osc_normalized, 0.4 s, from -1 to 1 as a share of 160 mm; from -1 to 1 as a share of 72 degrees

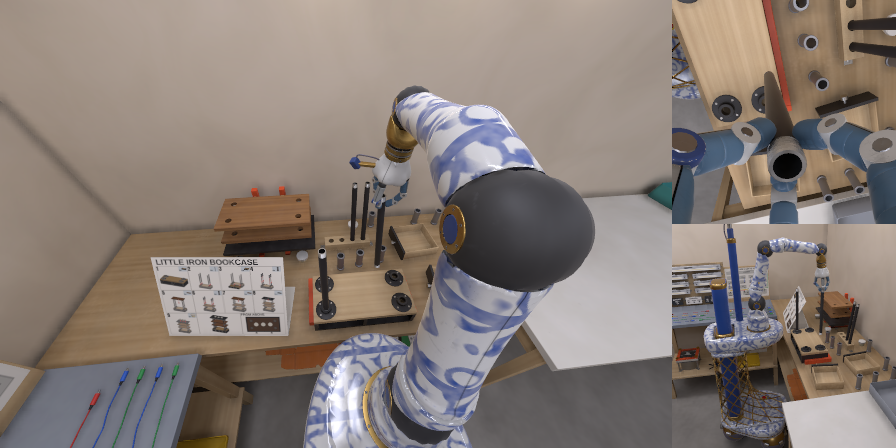R 482 -30 1210, 11 6 -99, 75 -66 4, 14, tips 0 -14 145, 12 8 144, -15 8 146. Base. Head -6 46. Camera 21 143 1609, 69 -7 -72, -10 -100 0

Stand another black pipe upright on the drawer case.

[-0.380, -0.132, -0.039, -0.033, 0.031, 0.194, 0.65, 0.000, 0.000, 0.000, 0.000, 0.000, 0.000, 0.000, 0.000, 0.000, 0.000, 0.000, 0.000, 0.000, 0.000]
